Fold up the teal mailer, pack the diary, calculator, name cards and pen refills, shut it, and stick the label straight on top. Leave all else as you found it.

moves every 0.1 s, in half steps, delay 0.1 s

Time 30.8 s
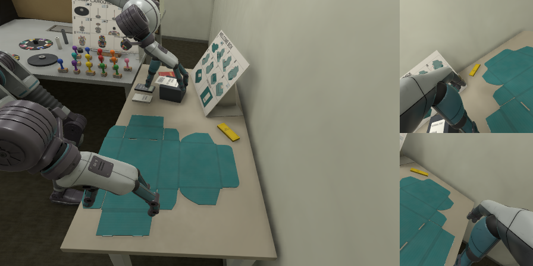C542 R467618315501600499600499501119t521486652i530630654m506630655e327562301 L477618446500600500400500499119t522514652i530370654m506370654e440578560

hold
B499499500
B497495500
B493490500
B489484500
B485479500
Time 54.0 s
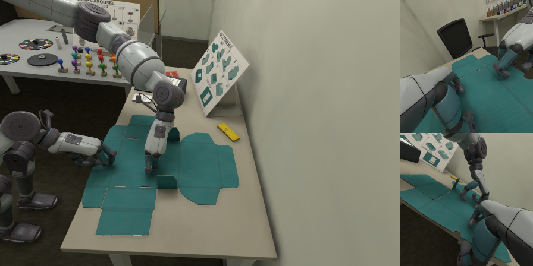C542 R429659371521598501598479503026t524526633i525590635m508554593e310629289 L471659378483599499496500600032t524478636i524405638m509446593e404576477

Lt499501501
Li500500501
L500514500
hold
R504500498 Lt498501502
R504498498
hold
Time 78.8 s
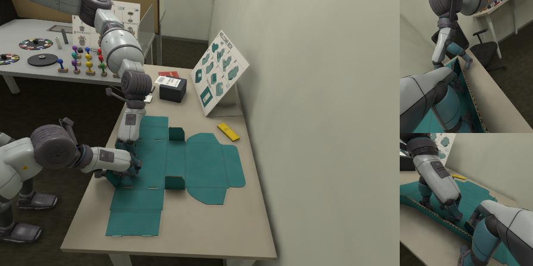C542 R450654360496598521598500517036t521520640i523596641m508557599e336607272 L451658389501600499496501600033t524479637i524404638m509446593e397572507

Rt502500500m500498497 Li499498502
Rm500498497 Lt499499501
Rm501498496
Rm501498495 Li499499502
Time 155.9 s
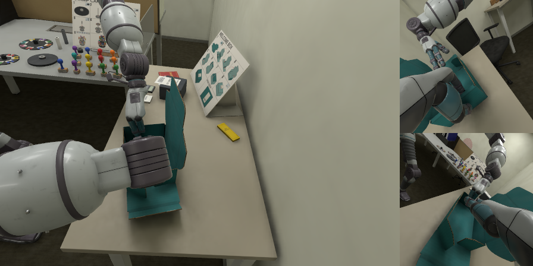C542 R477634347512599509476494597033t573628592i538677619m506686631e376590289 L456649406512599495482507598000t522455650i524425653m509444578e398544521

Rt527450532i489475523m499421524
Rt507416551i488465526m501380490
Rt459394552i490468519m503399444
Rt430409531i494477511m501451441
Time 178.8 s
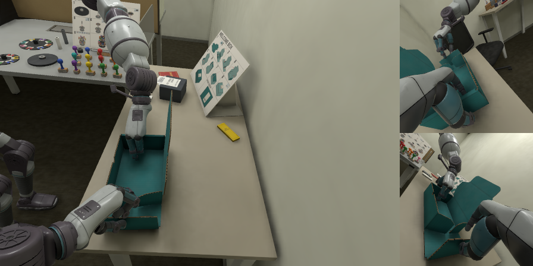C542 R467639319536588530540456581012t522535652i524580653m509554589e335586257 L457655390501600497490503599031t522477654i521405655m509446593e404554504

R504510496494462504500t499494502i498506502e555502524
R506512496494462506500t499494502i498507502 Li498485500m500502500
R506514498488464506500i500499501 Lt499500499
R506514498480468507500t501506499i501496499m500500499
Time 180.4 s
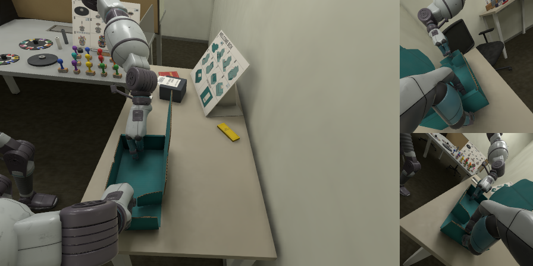C542 R466644316514599504493497600000t522549650i525567651m509555580e358580267 L457655389501600497490503599030t521476653i521406654m509446582e404554503

hold
Rt502518493i503483493 Lt501492499m500498498
Li501508500
Lt501493500i501507500
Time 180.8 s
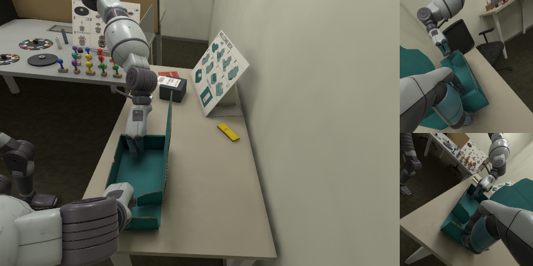C542 R467643316514599502493499600000t523549651i527567652m509555579e358579266 L457655389501600497490504599030t521476653i521406654m509445580e404554504

R502510500 Lt501494500i501506500
R500498504498500502500 Lm500501501
R500480510496500502500e502484492 Lt501495500i501505500m500501502
R503464516494500500500t501519493i500482492e504478490 Lt501496499m500501503
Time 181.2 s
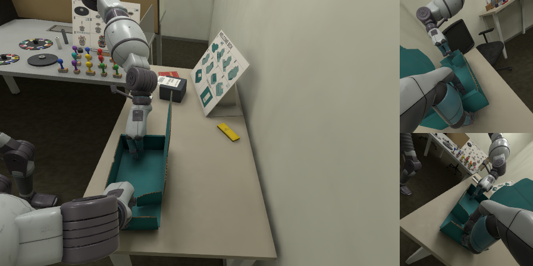C542 R466643317514599501494499600000t524549651i529567652m509555579e358579266 L457655389501600497490503599031t521476653i522406654m509444579e404554504

R503458522494500500500e506478492 Li500504500m500501503
R501462528492500500500
R503464534492498500500 Lt501495500i501505500m500500502
R504468540492498500500i502480491 Lt501493500i501506500m500499500
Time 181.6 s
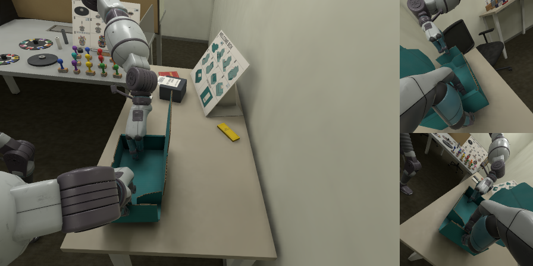C542 R466634321514599496494505600000t523550651i527567653m509555579e359575265 L457655389501600496490504599030t521476653i521406654m509445582e404554504

R504474544490500500500 Lt501492500i501507500m500499498
R502480548488500500500 Lm500499497
R500486550488498500500 Lt501493499m500500497
R500492550488498500500 Lt501494499i501506500
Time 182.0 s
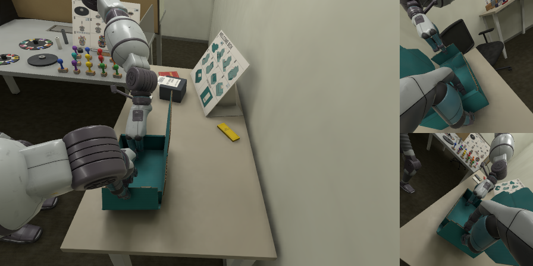C542 R466628330515598488494513599000t524550651i529567653m509555579e362573266 L457655389501600497490503599030t521476653i522406654m509444581e404554504

R502498552486500501500 Lt501495499i501505500m500501500
R500504554486500501500 Lm500500502
R500504554486500501500
R502504540490498500500t502519493i499479490e523496517 Li501506500
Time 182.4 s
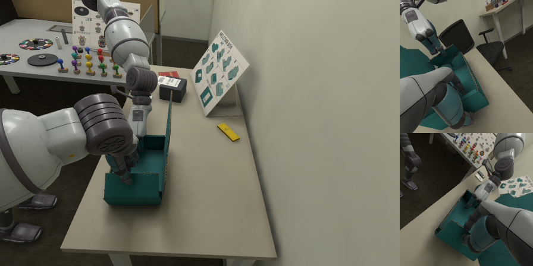C542 R465627340516596478494523597000t524550651i530567653m509555579e367573270 L457655389501600496490504599031t521476653i522406654m509445581e404554504

R503506522494498502500 Lt501493500
R502506504 Li501507500m500500499
Ri495478489 Lm500500498
hold
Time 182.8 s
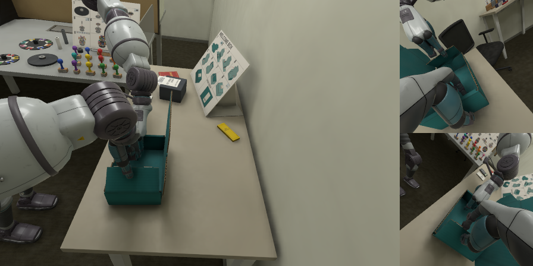C542 R465627344516595474494527596000t526550651i535567653m509555579e371572272 L457655389500600497490503599030t521476653i522406654m509444581e404554504

Rt501509497i497488495
R506506500502500500500t503499500i507499500 Lt501495499i501505500
Rt504499500i508500500 Lm500500501
Rt502499500 Lt501496499m500501502
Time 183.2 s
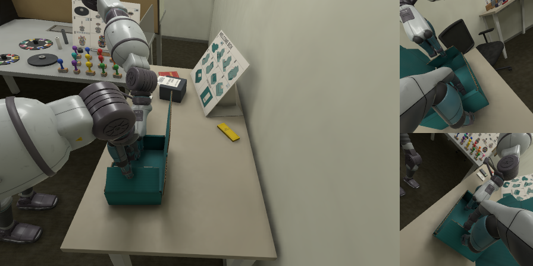C542 R465627344516595474494527596000t524548652i533569654m509555579e370573272 L457655389501600497490503599031t521476653i522406654m509444580e404554504

Rt501500500i501500500 Li500505500m500501503
Rt501498500i500502500m500500501 Lt501494500i501506500m500500501
Rt499491501i496509501m500499507 Lt501492500i501507500m500499499
Rt497485501i491515501m500498509 Li501508500m500499498
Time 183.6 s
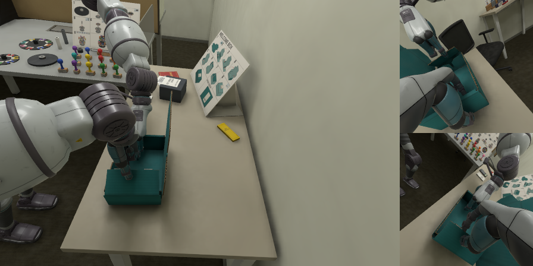C542 R464627344516595475494526596000t525545652i535571654m509555580e370573272 L457655389501600496490504599030t521476653i522406654m509445582e404554504

Rt496481501i491515501m500499509 Li501508500m500500498
Rt496481500i492512500m500500507 Lt501494499i501507500
Rt497485499i496506500 Lt501495499i501506500
Rt499498500i497502500 Lt501496500i501504500m500500501
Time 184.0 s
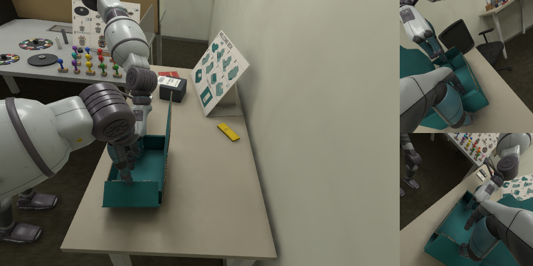C542 R464627344516595475494526596028t521523653i524588655m509554591e370573272 L457655389501600497490503599030t521476653i521406654m509445580e404554504

Rt500505500m500500501 Lt501496500m500500503
Lm500501503
Rt501504500 Li500504500m500501503
Li500505500
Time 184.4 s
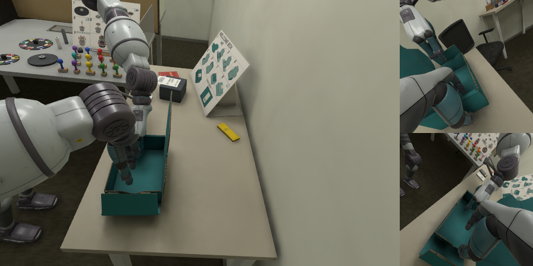C542 R464627344516595475494526596026t521526653i523589655m509554592e370573272 L457655389501600497490503599030t521476653i522406654m509445583e404554504

Lt501495499
Lm500500499
hold
R506498488510500502500t500498500i499502499
R505486470524500503500t500501500i500500499 Lt501494500i501506500m500499499
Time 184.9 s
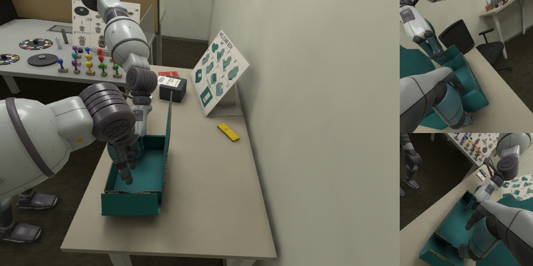C542 R464627344516596475493526596025t521526653i522589655m509554592e370573272 L457655389501600496490504599030t521476653i521406654m509446583e404554504

R506478454534500503500t500497500i499503499 Lt501493500i501507500m500499498
R504478452538500503500t500499500i500501500 Lm500499497
R506484456534508501500t500497500i499503500
R508494460524520499500 Lt501494499i501506500
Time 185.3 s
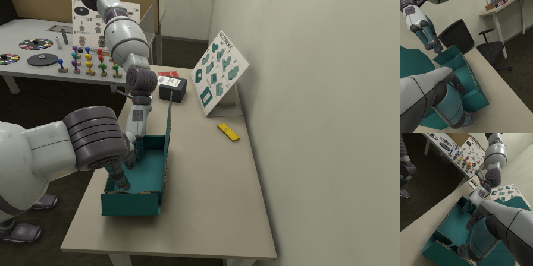C542 R465622337514599498493503600028t521525653i522591654m509554592e364573267 L457655389501600497490503599030t521476653i521406654m509444580e404554504

R509502464516530499500 Lt501495499i501505500
R507506464512536500500e453494468 Lm500500502
R507508464510538500500e453490466 Lt501496500m500501502
R507506464510538498500 Lt501495500
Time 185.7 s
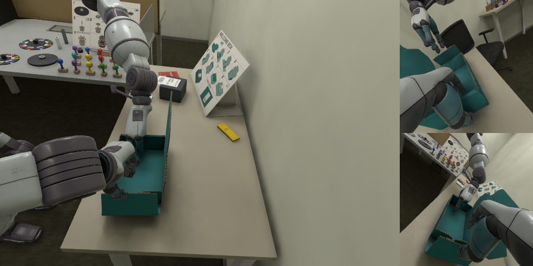C542 R466621330515599506515492599030t521523653i522593654m509554592e356574262 L457655389501600496490504599031t521476653i522406654m509444581e404554504

R507510466510538498500 Lt501494500i501506500
R509508466510538498500t500499500 Lm500500499
R507510468510536498500i500501500
R507508466512536498500
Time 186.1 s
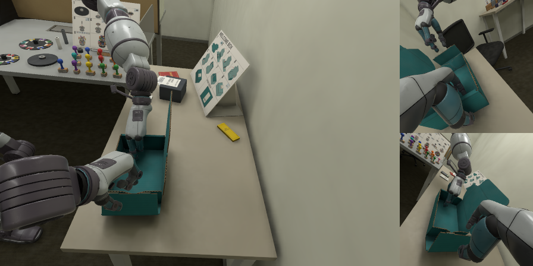C542 R467622323518598508540485590030t521523653i522593654m509554592e347572256 L457655389501600497490503599030t521476653i522406654m509445581e404554504

R507510470510536498500
R507514472510538498500t500499500 Lt501495499i501505500m500500501
R505518478506538498500i500501500
R505520482504538498500 Li500505500
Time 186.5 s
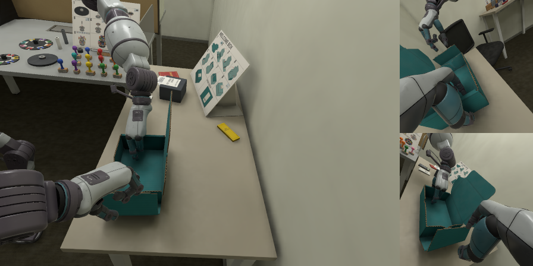C542 R467623317522597510562478575032t521522653i522594654m509554592e339570251 L457655389501600497490503599030t521476653i522406654m509445581e404554504

R506522488502538496500t500498500i500502500
R508524490502538496500t500499500i500501500e482488491 Lt501493500i501507500
R508526494502538496500t501498500i500502500 Lm500499499
R508524494502538498500i500501500 Lm500499498
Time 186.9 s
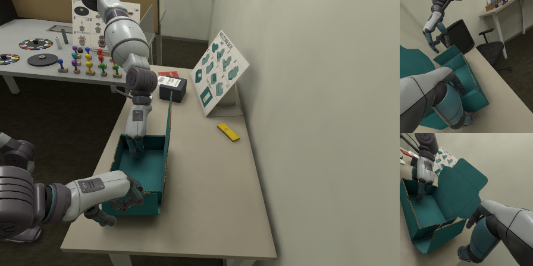C542 R468627315526596506579476556034t521521653i522595654m509554592e334568249 L457655389501600496490504599030t521476653i521406654m509445582e404554504

R506528496502538498500t500498500i500502500
R508526494502538496500t500499500i500501500 Lt501495499i501506500
R506528494502540498500t500498500i500502500 Li501505500m500501501
R508526494502540498500t500499500i500500501 Lt501496499m500501502
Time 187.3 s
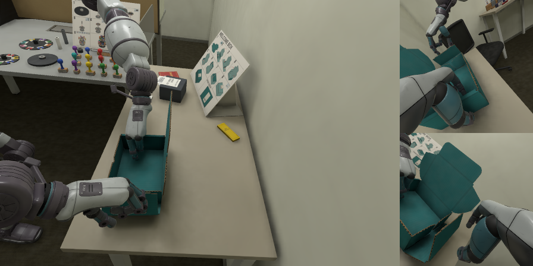C542 R469631313528596501591473532036t522519653i522597654m509554592e331572249 L457655389501600497490503599031t521476653i521406654m509444580e404554504

R508526494502538498500t500498500i500502500
R508530496500536496500t500499500i499500500 Lt501494500i501506500
R506540498500530496500t500498500i500502500 Lt501493500i501507500
R504552506498518494500i500501500 Lm500499498
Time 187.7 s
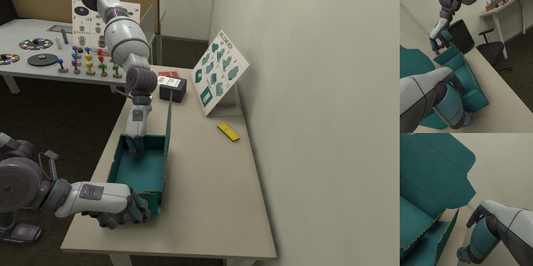C542 R469635312530595496595470507038t522518653i521598654m509554592e330582253 L457655389501600496490504599030t521476653i522406654m509445582e404554504

R502546506498508494500e493536516
R502530504e496516508
Re500504502 Lt501494499i501506500
Lt501495499i501505500m500501501
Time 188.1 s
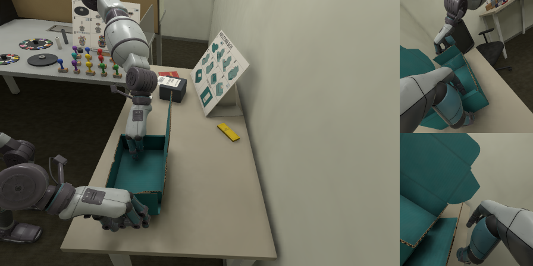C542 R469642313533594494594467502040t522517653i521599655m509554592e328589257 L457655389501600497490503599031t521476653i521406654m509444580e404554504

Lm500501502
hold
Lt501494500i501506500
Re492524512
Re485548525 Lt501493500i501507500m500499499
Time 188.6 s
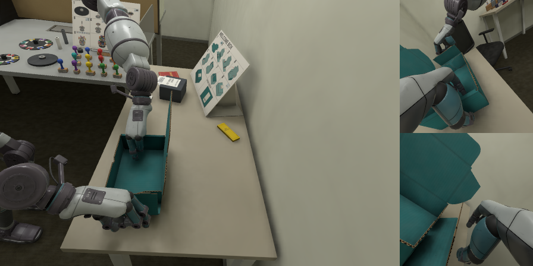C542 R469642313533594494595467502040t522517653i521599655m509554592e328590257 L457655389501600496490504599030t521476653i522406654m509445582e404554504

Re481560535 Lm500499498
Re481560537 Lt501494499i501506500
R506504500e484562543 Lt501495499
Re484564547 Li501505500m500501501
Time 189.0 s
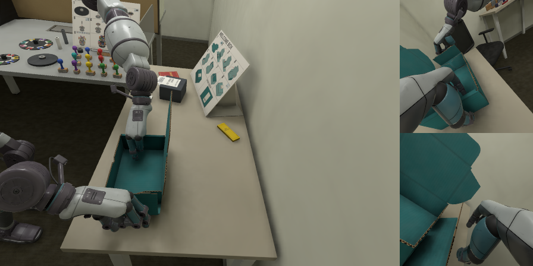C542 R469642313533594494595467502040t522516653i521599655m509554592e325600263 L457655389501600497490503599031t521476653i522406654m509444580e404554504

Re484564551 Lt501496500m500501502
Re486564555 Lt501495500
Re488560554 Lt501494500i501506500
Lm500500499
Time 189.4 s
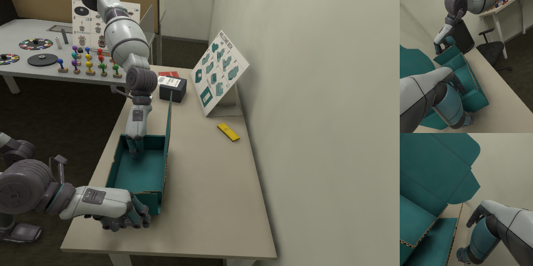C542 R469642313533594494595468502040t522516653i521599655m509554592e322613272 L457655389501600497490503599030t521476653i522406654m509445582e404554504

hold
hold
Lt500495499i500505500
Lm500500501
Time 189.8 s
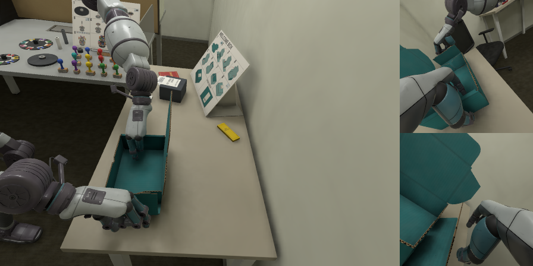C542 R469642313533594493595467502040t522516653i521599655m509554592e321617276 L457655389501600497490503599030t521476653i522406654m509445581e404554504

R504506502500502500500 Lt501496499
R503512518500504498500 Lm500500502
R499518534500506498500 Lt501494500i501506500m500500501
R500508544 Lm500500499
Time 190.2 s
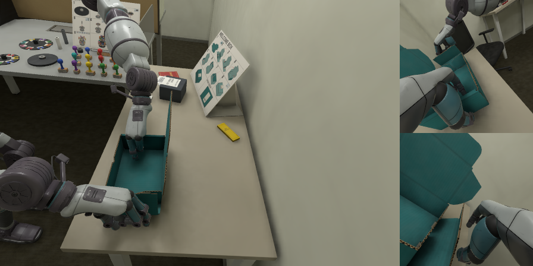C542 R469643315533594493594467500040t522516653i521599655m509554592e320618278 L457655389501600496490504599030t521476653i521406654m509445582e404554504

R502494546500498500500t500499500i500501500 Lt501493500i501507500
R500488546500490496500 Lm500499498
R498492548502486492500t504498501i500501500 Lt501494499i501506500
R496496550501482484500t506496501i500501500 Lt501495499i501505500
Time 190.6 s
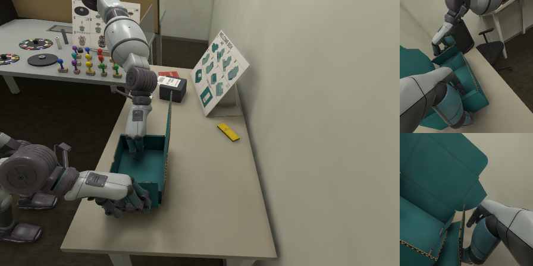C542 R468640324536593494593465503039t517518653i521600655m509554592e321621281 L457655389501600497490503599030t521476653i521406654m509445581e404554504

R498498546501478480500t506496501 Lm500501501
R497498538503472480500t504497500i500501500 Lm500501502
R497498528503468484500
R497502518504464490500 Lt501494500i501507500m500499500
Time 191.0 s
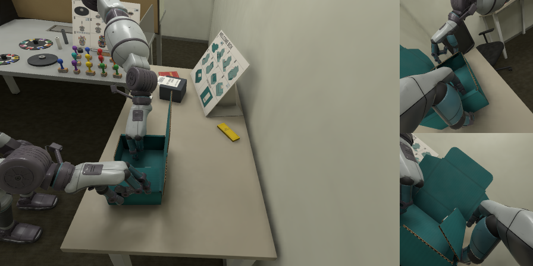C542 R467638333547588502587453518044t523514654i521601655m509554592e317620279 L457655389501600496490504599030t521476653i522406654m509445582e404554504

R498502512504462494500t501500500 Lt501493500m500499498
R498504508506460496500
R498504508506462496500t500502500i500499500 Lm500500498
R500504504502466500500t500502500i500498500 Lt501494499i501506500
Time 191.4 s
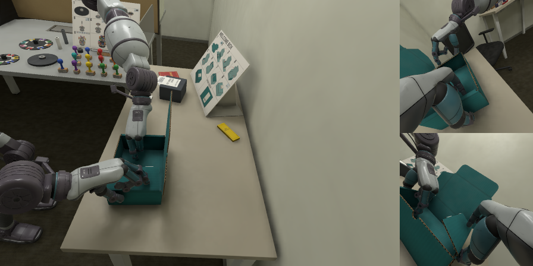C542 R466638337549586516576449540044t521513653i521601655m509554592e320605265 L457655389501600497490503599031t521476653i522406654m509444580e404554504

R500506504500472504500t501507500i501494500m500500498e552388446 Lt501495499i501505500m500500501
R502506500498476506500t502512499i502489499m500499496e551400460 Lt501496499m500501502
R500510500498478508500t502518498i502483498e545418472 Lm500501503
R502506498498480508500m500500496e537438483 Lt501494500i501506500
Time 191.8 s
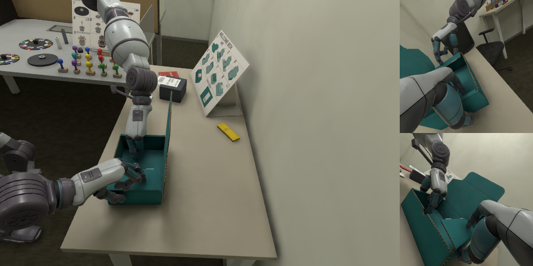C542 R465638338544587524568451554034t520519653i522593654m509553590e329583253 L457655389501600496490504599031t521476653i522406654m509445581e404554504

R502506500498482508500t501509499i500493499m500500496 Lt501493500i501507500m500499500
R502504504496480506500t501503500i500499500m500500498 Lt501492500m500499498
R500508506496472506500t501498500i500502500m500499501 Lm500499497
R498510506496466508500t501499500i501500500m500500503 Lt501494499i501506500
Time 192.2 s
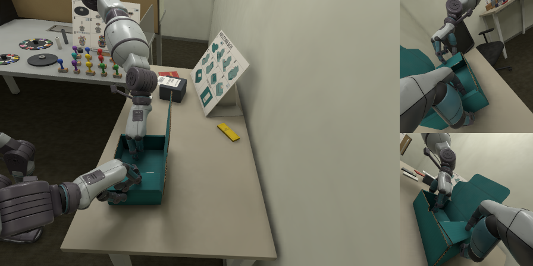C542 R464639338537589527561455565022t519527652i523585653m509553586e334576252 L457655389501600497490503599030t521476653i522406654m509444581e404554504

R498510504496462508500t501499500i501500500e523528523
R498510502496464506500i500499500e527520521 Lt501496499i501505500m500501501
R500508502498476504500 Lm500501502
Rt501500500 Lm500501503
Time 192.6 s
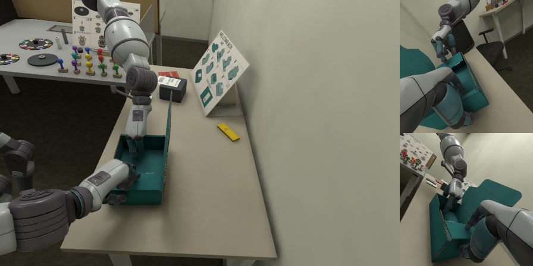C542 R463640339527591532544459579024t519525652i523587653m509553589e338582256 L457655389501600496490504599031t521476653i522406654m509445580e404554504

Lt501493500i501506500m500500501
Li501507500m500500499
Lm500499498
Rt502501500 Lm500499498
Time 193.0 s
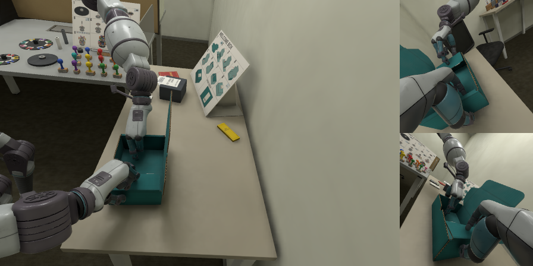C542 R462640339526591533543459580025t519525652i523587653m509553589e339583257 L457655389501600497490503599030t521476653i522406654m509445581e404554504

R504508500494496504500t502503501i499501501m500501504 Lt501494499i501506500
R506512504482490509500t502505501i500499501m500501501 Lt500495499i500505500
R508514504476482511500t501505500i500498500m500501499 Lm500501502
R508516504476476511500t501505500i501495500 Lt501495500
